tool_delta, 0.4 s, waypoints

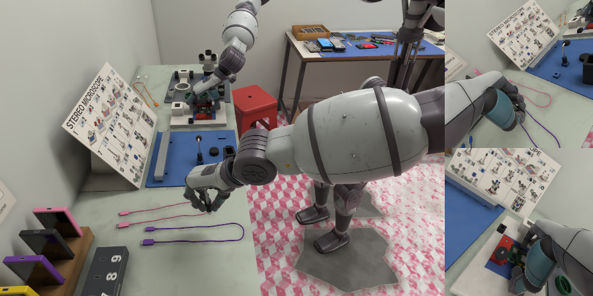R -85 650 1015, -3 100 -2, -100 -3 -3, 31, tips 24 23 135, 24 93 136, 9 54 92. L -38 565 434, 0 100 0, 94 0 -34, 5, tips 22 -44 152, 34 -68 154, 10 -71 154. Base. Camera 1478, 0 65 76, 100 1 0

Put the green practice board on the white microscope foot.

R500501469500500500501t500500500i500500500m500500500 L500500500500500500495t503477491i497512495m498513494 B500500500
